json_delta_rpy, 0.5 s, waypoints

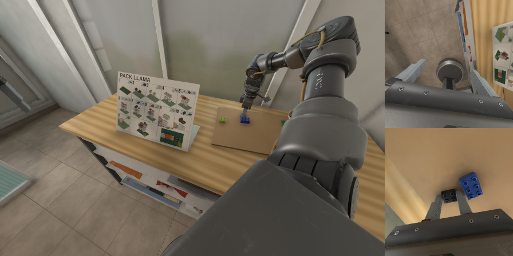R 400 -683 24, 0 0 -100, -41 91 0, 35. L 608 169 302, 0 0 -100, 0 -100 0, 110. Base. Head -39 43. Camera 115 -53 489, 57 -46 -68, -63 -78 0

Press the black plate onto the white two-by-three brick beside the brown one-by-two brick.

{"right": {"position": {"x": -0.4, "y": -0.1, "z": 11.0}, "grip": 0.00}, "left": {"position": {"x": 0.0, "y": 0.1, "z": 0.0}}, "base": {"forward": 0.0, "left": 0.1, "turn_left": 0.0}, "head": {"pan": 0.2, "tilt": 0.0}}
